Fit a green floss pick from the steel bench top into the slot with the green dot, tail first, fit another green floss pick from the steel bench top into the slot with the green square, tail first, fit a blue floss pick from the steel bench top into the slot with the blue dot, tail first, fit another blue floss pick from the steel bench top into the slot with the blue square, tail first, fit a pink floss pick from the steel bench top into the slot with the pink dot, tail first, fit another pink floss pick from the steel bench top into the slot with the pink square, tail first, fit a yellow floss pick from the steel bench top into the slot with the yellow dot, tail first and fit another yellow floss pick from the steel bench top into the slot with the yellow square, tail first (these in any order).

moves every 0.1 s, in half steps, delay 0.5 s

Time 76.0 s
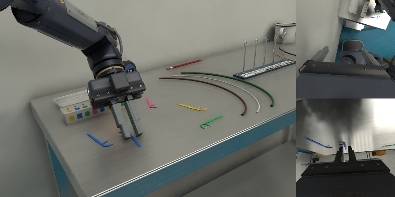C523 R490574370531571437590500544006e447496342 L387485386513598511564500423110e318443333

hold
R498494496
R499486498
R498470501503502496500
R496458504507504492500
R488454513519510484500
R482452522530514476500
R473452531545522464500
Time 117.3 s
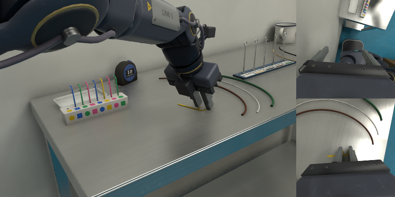C523 R531575403533586538575500434017e478503313 L387485386513598511564500423110e318443333

R497492499
R492482497
R484474495500496500500e503484487
R465476489498490501500e505476475
R445484481498486501500
R421490473498478501500
R401496467498472501500
R389500462498468501500
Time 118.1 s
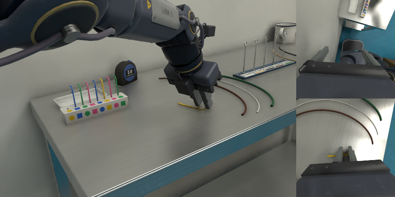C523 R531573403533586538575500434017e478500312 L387485386513598511564500423110e318443333

R381500460499468503500e497454450
R382500461501468502500e496462457
R385498464500468500500e493466463
R401498467500472500500
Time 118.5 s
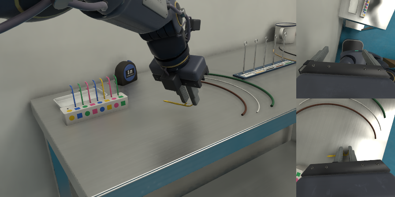C523 R518570399528587541583500444017e479491303 L387485386513598511564500423110e318443333

R419500474501476502500
R446508482503484501500
R465514489502490499500
R484516495
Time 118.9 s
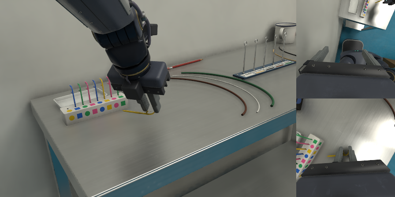C523 R497570392519587545592500461017e478483296 L387485386513599511564500423110e318443333

R493514499
R497512499
R497508499
hold
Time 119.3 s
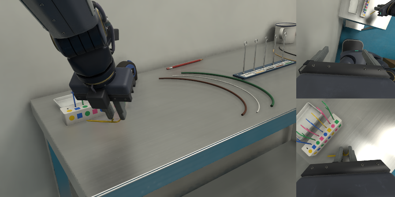C523 R480571386511587549597500477017e476478292 L387485386513598511564500423110e318443333

hold
hold
R500498500500500500514
hold
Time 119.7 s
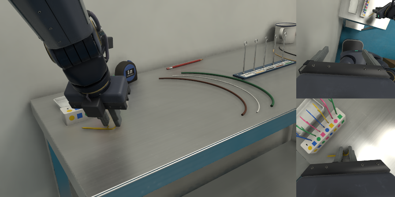C523 R478574386511587549598500479017e476478293 L387485386513598511564500423110e318443333

hold
hold
hold
hold
R499494498500500500485
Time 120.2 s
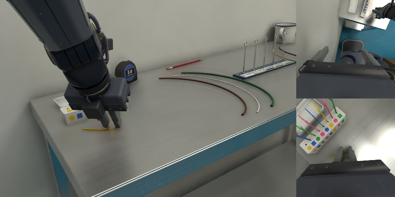C523 R478575386511587549598500479019e476479293 L387485386513598511564500423110e318443333

R499488498
R499480498500502504500
R496474497499506512500
R494468496498516523500
R492470497496526536500
R487478497491538549500
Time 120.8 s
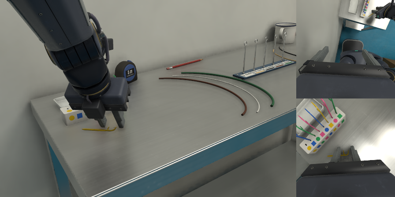C523 R478574386511587549598500479031e476478293 L387485386513598511564500423110e318443333

R486488494484548562500
R483494493477556570500e525548501
R481498494472558573500
R481500494465558572500
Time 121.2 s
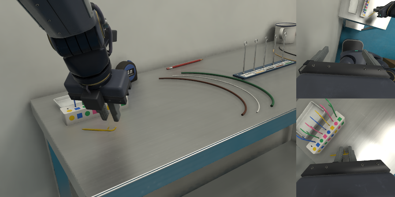C523 R477569385504588548595511471016e478479289 L387485386513598511564500423110e318443333

R481498494458558568500
R481498494450556566500
R482500496446552561500
R484502495448544551500e500542545
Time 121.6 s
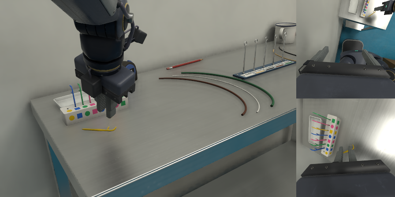C523 R475566385483590540572539442016e481485288 L387485386513598511564500423110e318443333

R486504494454536541500e502542539
R488512495462526531500
R494520496474516520500
R496520497485508510500
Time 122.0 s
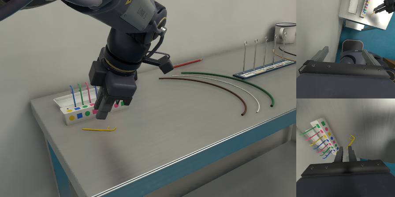C523 R471566383449582526511536407016e483495297 L387485386513598511564500423110e318443333

R497512499
hold
hold
R499500498500500500500
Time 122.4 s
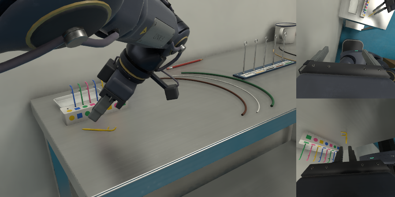C523 R468568383433572516482505402016e483503304 L387485386513598511564500423110e318443333

hold
hold
hold
hold
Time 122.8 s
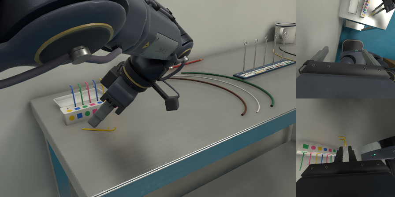C523 R468571383431571514480500402016e483504305 L387485386513598511564500423110e318443333

hold
R497510499500502500500
R497518499
R497518499500502500500
R498512501
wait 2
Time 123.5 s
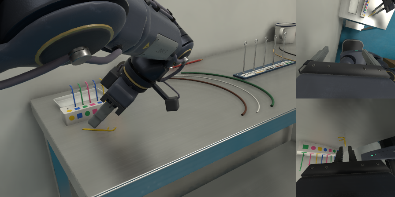C523 R468572383431571515479500402016e483504305 L387485386513598511564500423110e318443333

hold
R499500498500500500484
hold
hold
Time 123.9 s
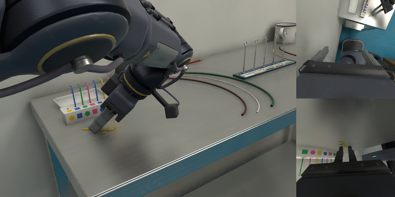C523 R468574383431570515478500402016e483506305 L387485386513598511564500423110e318443333

hold
hold
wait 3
R497492499
R497482499501500497500
